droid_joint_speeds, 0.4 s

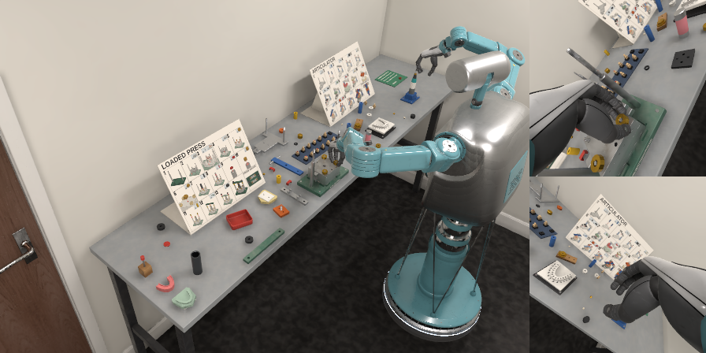R joints 132 81 -93 124 86 -85 43, 432 -350 297, 0 0 -100, 100 0 0, 29, tips 15 25 124, 23 69 125, 7 69 125. L joints 119 62 -125 120 61 -42 48, 490 244 88, -1 0 -100, -92 40 1, 19, tips 16 -31 124, 25 -64 126, 6 -65 125. Torso joints 288. Base. Camera -367 1674 1388, 51 -57 -64, -75 -66 0

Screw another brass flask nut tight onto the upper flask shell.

[-0.01, 0.00, -0.01, 0.00, -0.01, 0.01, 0.00, 0.70, 0.000, 0.000, 0.000, 0.000, 0.000, 0.000, 0.000, 0.000, 0.000, -0.23, -0.51, 0.26, 0.11, -0.34, -1.40, 2.18, 0.76, -0.001, 0.007, 0.001, 0.000, -0.003, 0.000, 0.000, -0.003, 0.000, 0.003, 0.000, 0.000, 0.000]
